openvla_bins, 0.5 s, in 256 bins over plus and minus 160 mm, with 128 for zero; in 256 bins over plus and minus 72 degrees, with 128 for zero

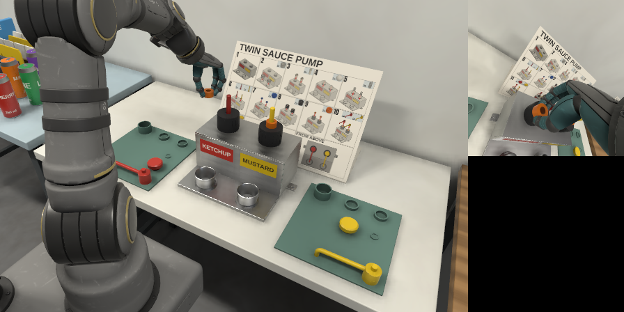R -61 -158 864, -3 80 60, 81 -34 48, 18, tips 13 22 104, 20 54 105, 6 53 105. Base. Camera 616, 2 -80 -60

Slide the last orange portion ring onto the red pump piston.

155 119 123 128 125 125 11 128 128 128 128 128 128 128 128 128 128 128 128
